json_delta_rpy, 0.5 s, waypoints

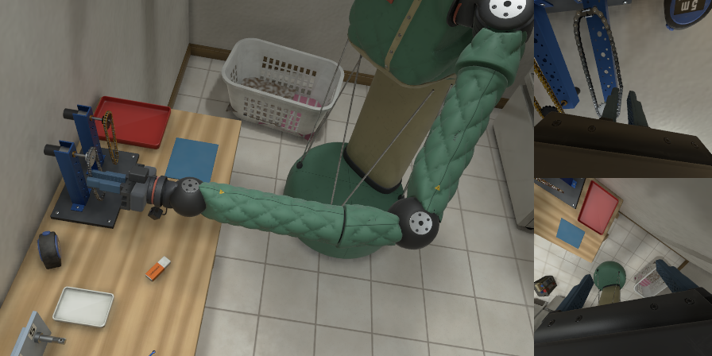R 667 -378 444, 0 0 -100, 0 -100 0, 110. L 1027 -43 157, 70 -71 3, 67 67 31, 16. Camera 1206 612 1032, -45 -41 -79, -78 62 12

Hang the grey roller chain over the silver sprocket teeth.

{"right": {"position": {"x": -0.2, "y": 0.1, "z": 0.0}, "rotation": {"roll": 0.0, "pitch": -0.1, "yaw": 0.0}}, "left": {"position": {"x": -21.1, "y": 31.8, "z": 8.6}, "rotation": {"roll": 0.0, "pitch": -0.1, "yaw": 0.0}}}
